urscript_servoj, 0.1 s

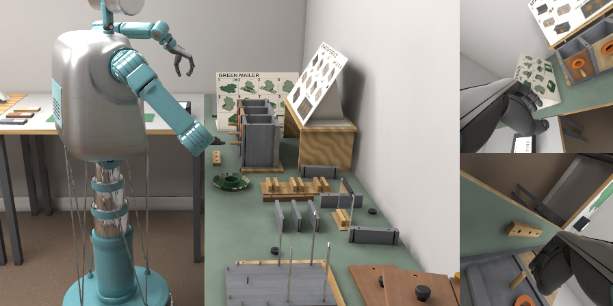R joints 40 39 -83 117 -20 -54 -28, 456 -90 96, 95 -18 -24, 5 89 -46, 0, tips 21 44 80, 17 48 125, 6 43 74. L joints 107 74 -97 125 66 -70 56, 460 309 302, 0 0 -100, -100 0 0, 29, tips 15 -25 124, 24 -68 125, 6 -69 125. Torso joints 379. Base. Camera -421 -1787 788, 44 82 -36, 88 -47 2
servoj([0.6938, 0.6759, -1.4553, 2.0439, -0.3479, -0.9474, -0.4953]) # right
rq_move(255) # right
set_thumb([0.021, 0.044, 0.080]) # right
set_index([0.017, 0.048, 0.125]) # right
set_middle([0.006, 0.043, 0.074]) # right
servoj([1.8741, 1.2829, -1.6909, 2.1757, 1.1531, -1.2236, 0.9753]) # left
rq_move(179) # left
set_thumb([0.015, -0.025, 0.124]) # left
set_index([0.024, -0.068, 0.125]) # left
set_middle([0.006, -0.069, 0.125]) # left
set_torso([0.379])
set_base([0.000, 0.000, 0.0000])

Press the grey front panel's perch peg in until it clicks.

servoj([0.6952, 0.6736, -1.4564, 2.0431, -0.3449, -0.9502, -0.4987]) # right
set_thumb([0.021, 0.045, 0.081]) # right
set_index([0.017, 0.048, 0.124]) # right
set_middle([0.007, 0.044, 0.074]) # right
set_thumb([0.015, -0.024, 0.124]) # left
set_index([0.023, -0.068, 0.125]) # left
set_base([0.000, 0.000, -0.0003])
